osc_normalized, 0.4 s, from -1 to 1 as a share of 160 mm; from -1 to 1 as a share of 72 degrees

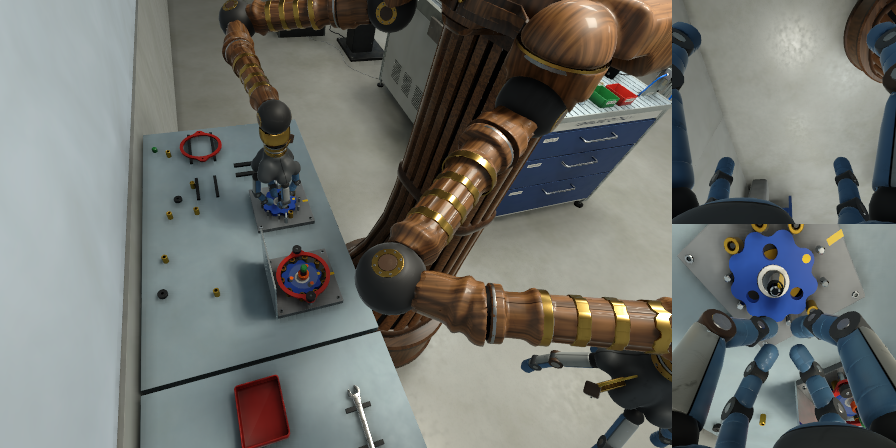R 466 -123 949, 0 0 -100, -1 100 0, 25, tips 0 -22 178, 23 0 179, 0 23 178, -22 0 179. L 211 687 1110, 0 0 -100, 50 -87 0, 195, tips 0 110 179, 110 0 179, 0 -110 179, -110 0 179. Base. Camera 744 600 1763, -37 -53 -77, -87 48 9

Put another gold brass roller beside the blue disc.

[0.565, -0.321, 0.019, 0.000, 0.000, 0.000, 0.74, 0.000, 0.000, 0.000, 0.000, 0.000, 0.000, 0.000, 0.000, 0.000, 0.000, 0.000, 0.000, 0.000, -0.002, 0.001, 0.000, 0.000, 0.000, -1.00, 0.000, 0.000, 0.000, 0.000, 0.000, 0.000, 0.000, 0.000, 0.000, 0.000, 0.000, 0.000, 0.000, 0.000, 0.000]
